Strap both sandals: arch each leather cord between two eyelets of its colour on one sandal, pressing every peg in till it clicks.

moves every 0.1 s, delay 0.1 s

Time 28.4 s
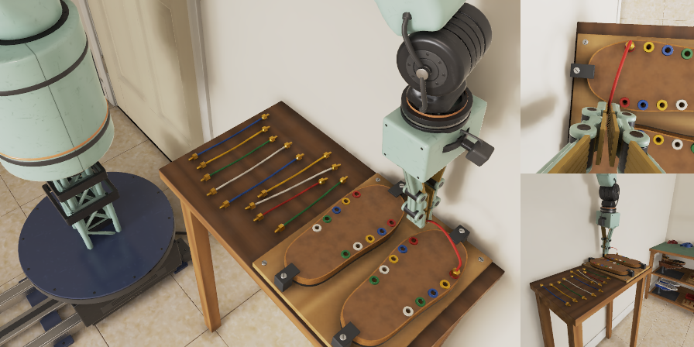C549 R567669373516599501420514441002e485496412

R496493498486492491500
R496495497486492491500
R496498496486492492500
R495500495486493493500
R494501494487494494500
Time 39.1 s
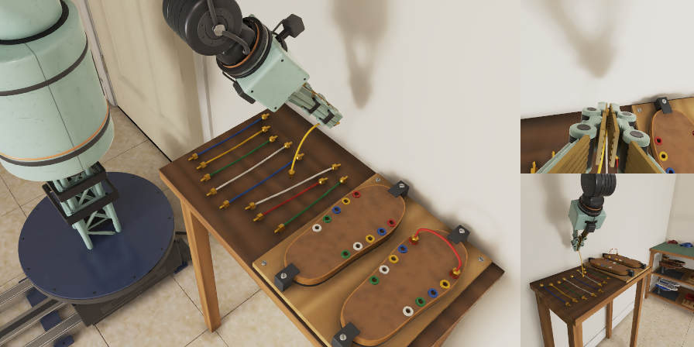C549 R530651416560577522536499407002e459473412

R507473488490516508500
R510476485491517508500
R511479483493518507500
R513481480495519506500
R515483479496519506500
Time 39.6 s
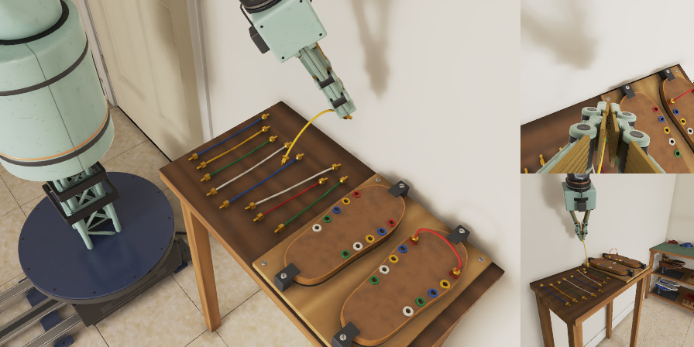C549 R534640410553585498512490401002e450459434

R517486478498519506500
R518489476500519505500
R519491474501519505500
R519491473502519504500
R519491473502519504500
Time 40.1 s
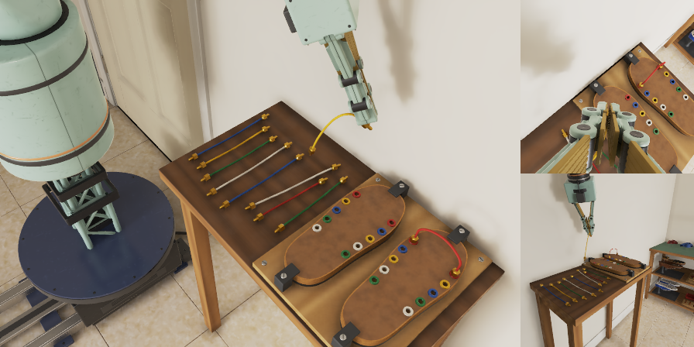C549 R542634398539590481477489403002e452457441

R517494473502519504500
R516498475503519504500
R514502476504519503500
R513504478505518503500
R512507479506517503500
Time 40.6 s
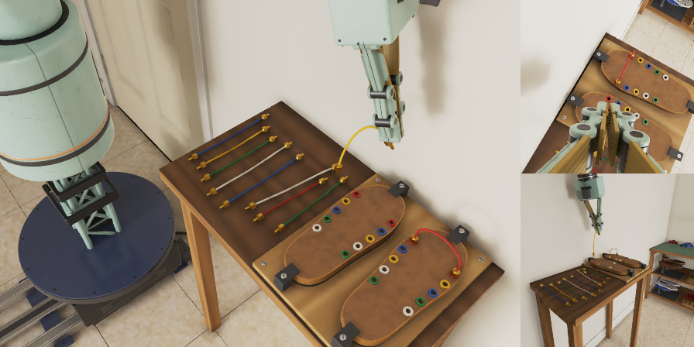C549 R550633386524594477447493415002e459462438

R511510481508516503500
R510512482509516502500
R509513483509516502500
R508513484509516503500
R508514485509516503500
